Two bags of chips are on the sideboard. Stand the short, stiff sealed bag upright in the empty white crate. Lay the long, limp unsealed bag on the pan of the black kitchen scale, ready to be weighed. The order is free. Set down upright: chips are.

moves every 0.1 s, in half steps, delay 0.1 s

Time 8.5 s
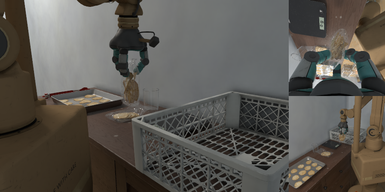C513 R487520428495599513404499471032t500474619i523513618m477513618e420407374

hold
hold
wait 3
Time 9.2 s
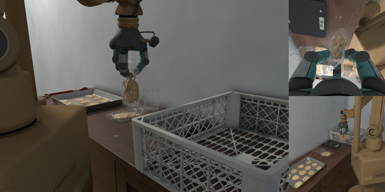C513 R487520428495599513404499471032t500474619i523513618m477513618e420407374

hold
hold
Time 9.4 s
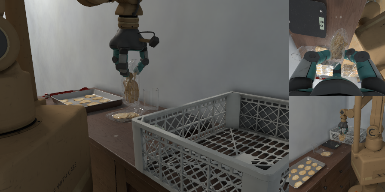C513 R487520428495599513404499471032t500474619i523513618m478513618e420407374

hold
R514492492500504500500
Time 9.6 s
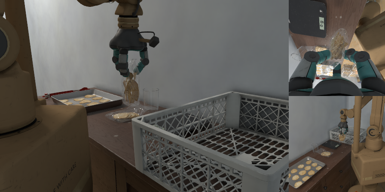C513 R487520428495599513404499471032t500474619i523513618m478513618e420407374

R529484482500510500500
R548476470500516500500
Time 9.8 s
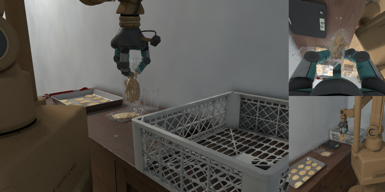C513 R489519427495599513404499473032t500474619i523513618m478513618e419407374

R565470459500520500500
R584464447500524500500
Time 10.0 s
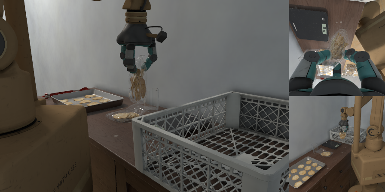C513 R495516423496599513402498479032t500474619i523513618m478513618e419407374

R595464439500526500500
R603468434498530499500
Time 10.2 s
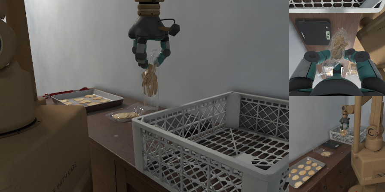C513 R504512417496599514401498488032t500474619i523513618m478513618e421407374

R604474433498532499500
R604482433498532499500
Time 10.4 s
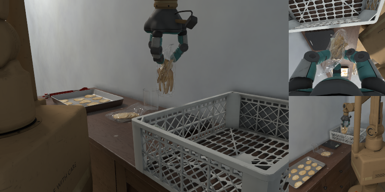C513 R515509410498599514400498500032t500474619i523513618m478513618e425407375

R605486431499532497500
R605490431499534497500
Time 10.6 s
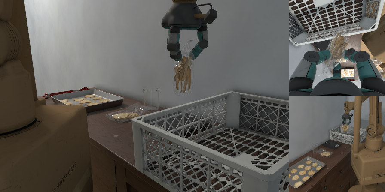C513 R527507403499599514401498512032t500474619i523513618m478513618e431408376

R599492432498536499500
R579498447498546499500
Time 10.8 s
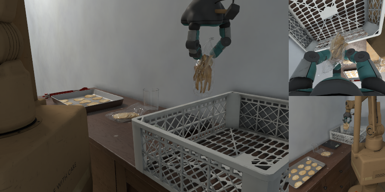C513 R538506395502599514403498524032t500474619i523513618m478513618e438410376

R557504461498556499500
R539508472498558499500
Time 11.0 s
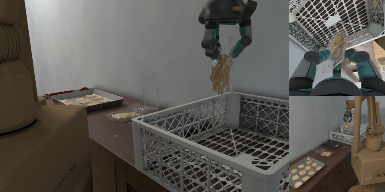C513 R546507390504599513409498542032t500474619i523513618m478513618e445411375

R532512477499552497500
R527514481501544498500
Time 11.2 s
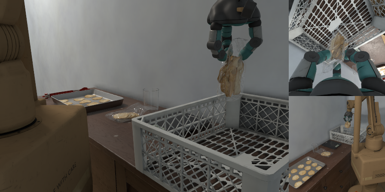C513 R550508387507599512420498560032t500474619i523513618m478513618e448412375

R520514486500538500500
R513516489498536499500
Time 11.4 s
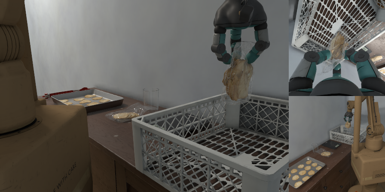C513 R553509385509599511431498572032t500474619i523513618m478513618e450413375

R509522492498532499500
R507538495500524500500
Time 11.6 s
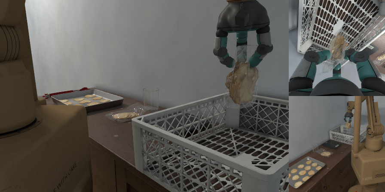C513 R554511384511599509441499581032t500474619i523513618m478513618e451413375

R506556497500516500500
R504574498
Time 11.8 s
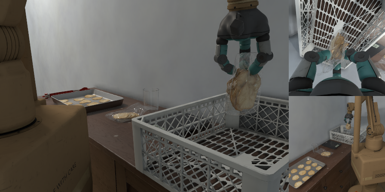C513 R555517384511599509448498585032t500474619i523513618m478513618e454414375

R501588498
R500592500
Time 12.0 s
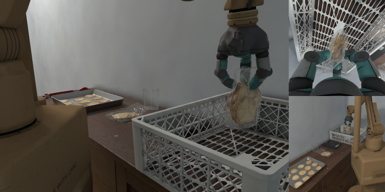C513 R555525383511599508449499586032t500474619i523513618m478513618e458417375

R500586500
R498568499
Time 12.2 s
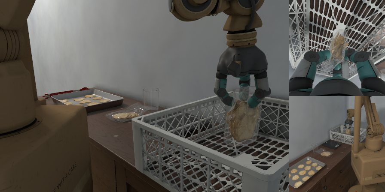C513 R555536383511599508449499586032t500474619i523513618m478513618e465420375

R498550499
R498536499
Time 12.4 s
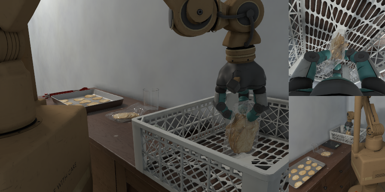C513 R555543383511599508449499586032t500474619i523513618m478513618e470423375

R500526500
R500514500
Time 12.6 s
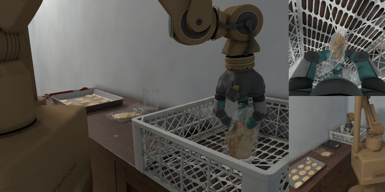C513 R555547383511599508449499586032t500474619i523513618m478513618e473425375

hold
hold
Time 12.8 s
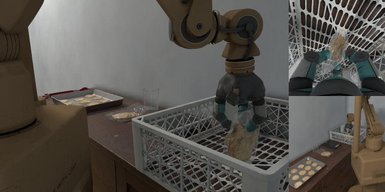C513 R555548383511599508449499586031t500474619i523513618m478513618e474426376

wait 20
Rt500496502i503502503m497502503
Rt500474507i522512508m478513508
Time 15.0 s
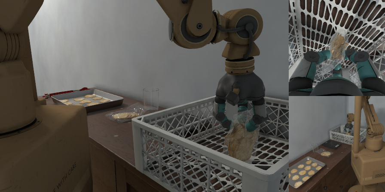C513 R555548383511599508449499586032t500474619i523513618m478513618e474426376

Rt500457504i539522504m461523504
Rt500456498i541524498m459524498
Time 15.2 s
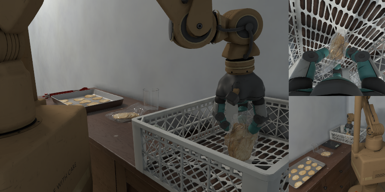C513 R555548383511599508449499586057t500460624i533519624m467519624e474426376

Rt500470494i530517494m470517494
Rt500483495
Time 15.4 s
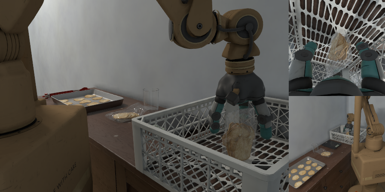C513 R555548383511599508449499586115t500431623i558534624m442534624e474426376

hold
hold
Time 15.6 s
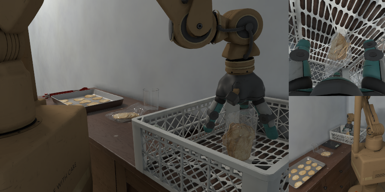C513 R555548383511599508449499586133t500421620i567539620m433539621e474426376

hold
R500498500
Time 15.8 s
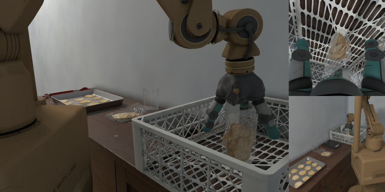C513 R555548383511599508449499586133t500419620i569540620m431540620e474426376

R500486500
R500470500
